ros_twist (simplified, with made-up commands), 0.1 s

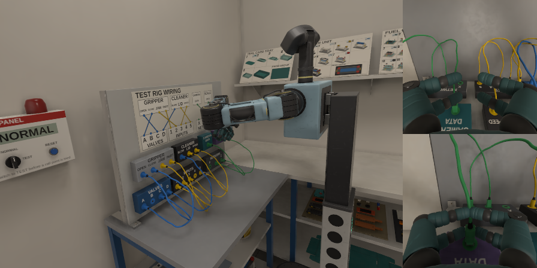R 529 -78 214, 0 0 -100, -2 100 0, 0, tips 19 -5 106, 19 5 106, -19 13 107, -19 -12 107. L 437 106 274, 0 0 -100, 0 100 0, 22, tips 19 19 109, 19 -19 109, -19 -19 109, -19 20 109. Base. Camera -190 1090 602, 60 -76 -23, -79 -60 -8

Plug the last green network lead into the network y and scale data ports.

right_twist: {linear: {x: 0.000, y: 0.000, z: 0.000}, angular: {x: 0.00, y: 0.00, z: 0.00}}
right_gripper: {position: 0.000}
right_thumb: {thumb_x: 0.000, thumb_y: 0.000, thumb_z: 0.000}
right_index: {index_x: 0.000, index_y: 0.000, index_z: 0.000}
right_middle: {middle_x: 0.000, middle_y: 0.000, middle_z: 0.000}
right_ring: {ring_x: 0.000, ring_y: 0.000, ring_z: 0.000}
left_twist: {linear: {x: 0.000, y: 0.000, z: 0.000}, angular: {x: 0.00, y: 0.00, z: 0.00}}
left_gripper: {position: 0.022}
left_thumb: {thumb_x: 0.000, thumb_y: 0.000, thumb_z: 0.000}
left_index: {index_x: 0.000, index_y: 0.000, index_z: 0.000}
left_middle: {middle_x: 0.000, middle_y: 0.000, middle_z: 0.000}
left_ring: {ring_x: 0.000, ring_y: 0.000, ring_z: 0.000}
cmd_vel: {linear: {x: 0.000, y: 0.000}, angular: {z: 0.00}}
